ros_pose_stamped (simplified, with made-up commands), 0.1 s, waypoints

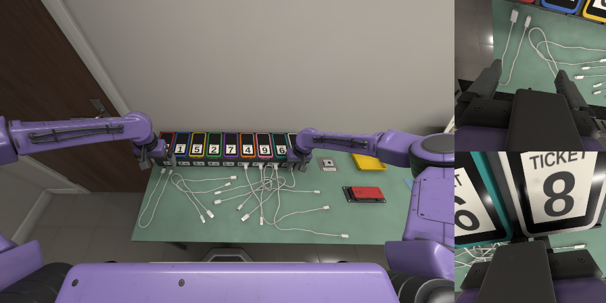R 524 -305 839, -2 0 -100, -1 -100 0, 15. L 461 258 977, 0 0 -100, 0 -100 0, 94. Base. Head 0 55. Camera 123 0 1544, 57 0 -82, 0 -100 0
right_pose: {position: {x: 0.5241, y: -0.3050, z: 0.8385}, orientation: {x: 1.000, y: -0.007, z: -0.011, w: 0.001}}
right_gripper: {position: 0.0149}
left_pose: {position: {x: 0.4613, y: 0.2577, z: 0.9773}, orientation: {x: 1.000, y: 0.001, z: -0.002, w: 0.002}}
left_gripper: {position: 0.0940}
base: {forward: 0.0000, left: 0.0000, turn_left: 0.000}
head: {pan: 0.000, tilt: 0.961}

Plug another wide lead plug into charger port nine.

right_pose: {position: {x: 0.5223, y: -0.3045, z: 0.8386}, orientation: {x: 1.000, y: -0.012, z: -0.013, w: 0.000}}
right_gripper: {position: 0.0249}
left_pose: {position: {x: 0.4598, y: 0.2574, z: 0.9770}, orientation: {x: 1.000, y: -0.001, z: -0.003, w: 0.000}}
base: {forward: -0.0003, left: 0.0000, turn_left: -0.001}
head: {pan: 0.004, tilt: 0.960}
